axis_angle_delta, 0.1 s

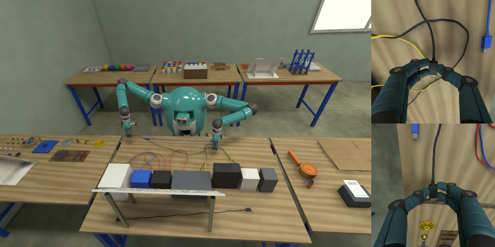R 236 -463 974, 2 -6 -100, 99 17 1, 12, tips 0 -15 144, 12 15 146, -12 14 146. L 335 259 935, 3 1 -100, -96 28 -2, 11, tips 0 14 144, 12 -14 146, -12 -14 146. Base. Camera 1312 119 1966, -78 -7 -63, -6 100 -4

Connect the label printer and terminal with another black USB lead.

right position: 1.6 0.5 2.3; rotation: 0.00 0.00 1.00 9.5; gripper: 0.1; thumb: 0.0 2.6 -1.4; index: 0.0 -2.1 -1.0; middle: 0.0 -2.3 -1.1
left position: 0.8 -1.3 1.1; rotation: -0.02 0.03 -1.00 8.5; gripper: 0.0; thumb: 0.0 -2.7 -1.5; index: 0.0 2.4 -1.2; middle: 0.0 2.4 -1.2
base: 0.0 0.0 0.0
